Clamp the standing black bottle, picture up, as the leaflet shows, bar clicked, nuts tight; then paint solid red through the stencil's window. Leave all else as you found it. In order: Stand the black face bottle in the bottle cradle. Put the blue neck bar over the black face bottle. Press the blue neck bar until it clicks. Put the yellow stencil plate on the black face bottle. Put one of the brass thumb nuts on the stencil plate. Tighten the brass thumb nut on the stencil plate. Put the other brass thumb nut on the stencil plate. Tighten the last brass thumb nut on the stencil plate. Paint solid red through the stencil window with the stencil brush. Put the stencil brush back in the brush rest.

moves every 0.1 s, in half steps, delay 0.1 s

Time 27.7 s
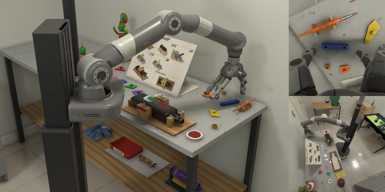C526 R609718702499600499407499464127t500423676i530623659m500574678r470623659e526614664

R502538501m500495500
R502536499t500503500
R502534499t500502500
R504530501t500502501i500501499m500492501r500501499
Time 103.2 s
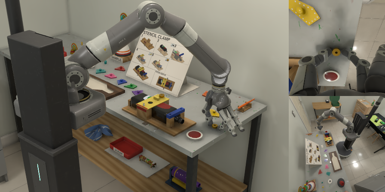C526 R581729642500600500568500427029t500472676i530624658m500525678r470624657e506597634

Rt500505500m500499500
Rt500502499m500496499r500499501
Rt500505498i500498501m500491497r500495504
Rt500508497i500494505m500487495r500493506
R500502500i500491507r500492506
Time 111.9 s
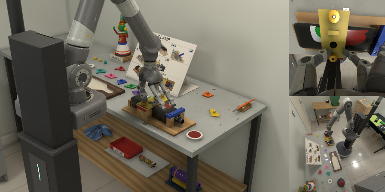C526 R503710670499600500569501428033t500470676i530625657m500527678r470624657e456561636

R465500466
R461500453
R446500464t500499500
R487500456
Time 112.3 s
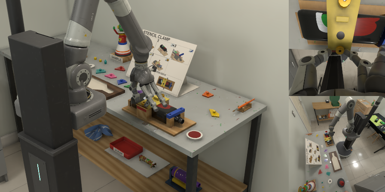C526 R494710665500600500569500428036t500471676i530625657m500531679r470625657e451558634

R544500443m500496499
R555500480m500499500
R537500533
R546500549
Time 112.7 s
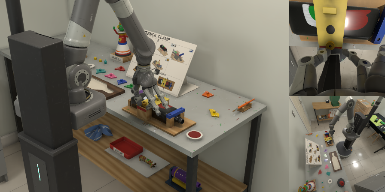C526 R498710659499600500569501428035t500468676i530625657m500527678r470625657e452558631

R562502540t500505499
R515500544t500508499e511508517
R456498555t500507499
R445498520t500502500
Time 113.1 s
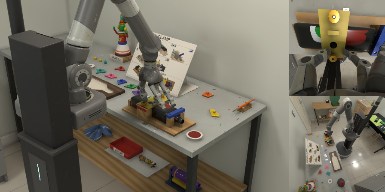C526 R504710670499600500569500428033t500470676i530625657m500527678r470625657e456561636

R464500469
R460500456
R445502462m500497499
R489500455m500495498
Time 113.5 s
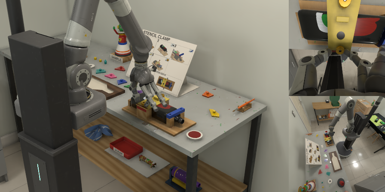C526 R494710665500600500569500428037t500471676i530625657m500531679r470625657e451558633

R544500443
R555500480m500499500
R537500533
R546498551
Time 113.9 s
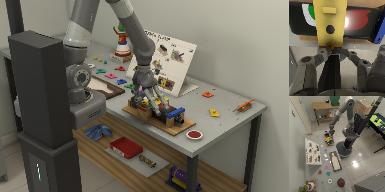C526 R498710658498600500569501428034t500469676i530625657m500527678r470625657e452558631

R562500542
R515502544t500508498
R456500555
R445498520t500502499
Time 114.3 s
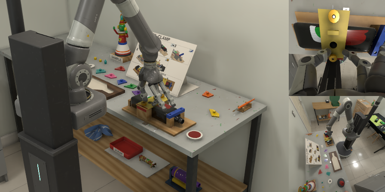C526 R503710670499600500569501428033t500470676i530625657m500527678r470625657e456561636

R466500468
R461500453t500499500
R445500462
R487500456
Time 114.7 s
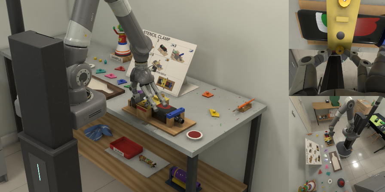C526 R494710665500600500569500428036t500471676i530625657m500531679r470625657e451559634

R544500443
R555500482
R537500535
R546500551t500501500
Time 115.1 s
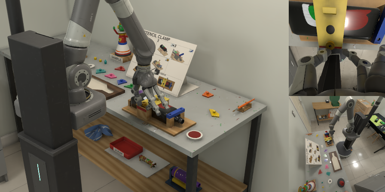C526 R498710659499600500569501428035t500468676i530625657m500527678r470625657e452558631

R559502539t500505500
R514502542t500508499
R456498555t500507499
R446498522t500502499
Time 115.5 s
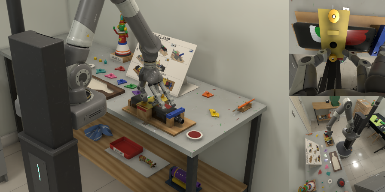C526 R504710669499600500569500428033t500470676i530625657m500527678r470625657e456561637

R464500469
R459500454t500499500
R445500462
R489500455
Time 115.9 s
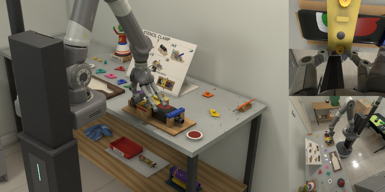C526 R494710665500600500569500428036t500471676i530625657m500531679r470625657e450558634

R546502443m500496499
R555502482m500499500
R535500535
R546498551
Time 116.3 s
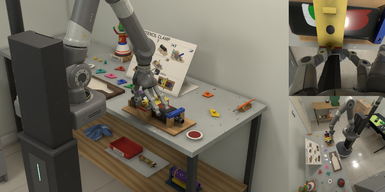C526 R498710659498600500569501428035t500468676i530625657m500527678r470625657e452558632

R561500538t500505499
R514500542t500507499e511508517
R456498555t500507499
R445498520t500502500
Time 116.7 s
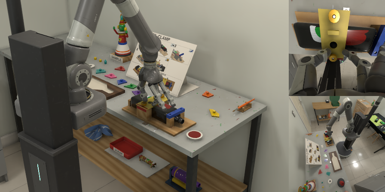C526 R503710670499600500569500428033t500470676i530625657m500527678r470625657e456561637

R470502469
R495502456t500499500
R502502470m500498499
R505500490
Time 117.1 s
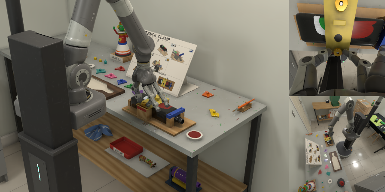C526 R498710666500600500569500428033t500471676i530625657m500528679r470625657e452559635

hold
hold
hold
R507500494
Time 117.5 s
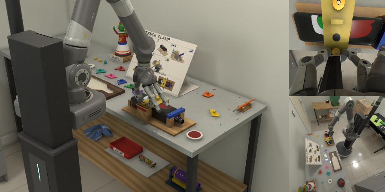C526 R499710665500600500569500428032t500471676i530625657m500527678r470625657e453559634

R517500489
R539498497
R550500513
R510502541t500507498
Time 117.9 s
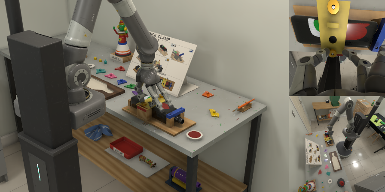C526 R504710665500600500569500428038t500465677i530625657m500527678r470625657e455560634

R458500556t500507498
R447498520t500502499
R463498467
R461500453
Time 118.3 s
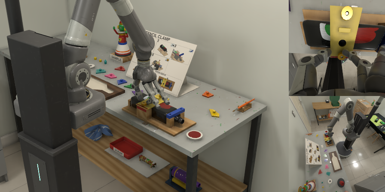C526 R498710671501600500569499428034t500471675i530625657m500529678r470625657e453560637

R447500461
R489500455m500494499
R544500443
R553502480m500499500
